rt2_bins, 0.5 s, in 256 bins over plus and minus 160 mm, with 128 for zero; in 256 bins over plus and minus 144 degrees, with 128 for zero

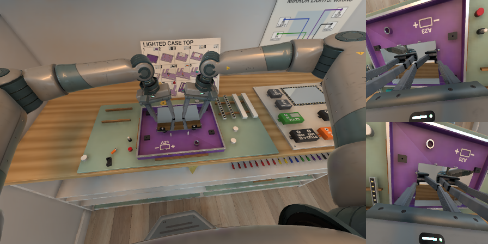R 583 -127 61, 1 20 -98, 5 98 20, 71. L 590 4 62, -1 -20 -98, 5 98 -20, 72. Base. Camera 133 -12 575, 62 -10 -78, -15 -99 0

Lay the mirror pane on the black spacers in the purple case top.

0 130 130 123 128 128 128 116 129 129 123 128 128 128 115 128 128 128
